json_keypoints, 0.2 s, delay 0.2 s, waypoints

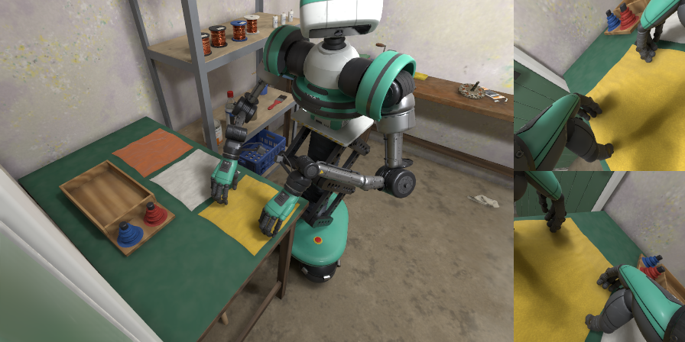R 487 -41 795, 1 -1 -100, 91 41 0, 60, tips 15 9 124, 21 84 125, 4 84 125, -12 85 122, -27 85 110. L 457 155 795, 1 1 -100, -100 7 -1, 60, tips 15 -9 124, 21 -84 126, 4 -85 125, -12 -85 122, -27 -83 111. Base. Camera 824 493 1488, -48 -55 -68, -74 67 -1
{"right": {"points": [486.8, -40.4, 914.8, 450.9, -57.3, 794.7, 524.0, -24.9, 794.9], "thumb": [15.0, 9.3, 124.1], "index": [20.7, 84.4, 125.4], "middle": [3.8, 84.1, 125.1], "ring": [-12.4, 84.9, 121.6], "little": [-27.3, 85.4, 110.3]}, "left": {"points": [455.5, 153.6, 915.2, 416.7, 157.2, 794.8, 496.7, 151.9, 795.6], "thumb": [15.2, -9.2, 124.3], "index": [21.0, -84.1, 125.6], "middle": [4.1, -84.6, 125.3], "ring": [-12.4, -85.2, 121.6], "little": [-26.6, -83.5, 110.7]}, "base": [0.0, 0.0, 0.000]}

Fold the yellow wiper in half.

{"right": {"points": [487.7, -40.8, 910.4, 451.8, -57.1, 790.7, 522.4, -26.0, 790.1], "thumb": [15.0, 11.4, 124.1], "index": [20.7, 82.3, 125.4], "middle": [3.8, 82.2, 125.0], "ring": [-12.4, 82.9, 121.6], "little": [-27.3, 88.4, 109.3]}, "left": {"points": [456.7, 153.6, 911.2, 418.4, 157.1, 791.2, 495.0, 152.0, 791.2], "thumb": [15.1, -12.0, 124.2], "index": [20.9, -82.0, 125.7], "middle": [4.1, -82.4, 125.2], "ring": [-12.4, -82.2, 121.6], "little": [-27.6, -88.5, 109.7]}, "base": [0.1, 0.2, 0.000]}
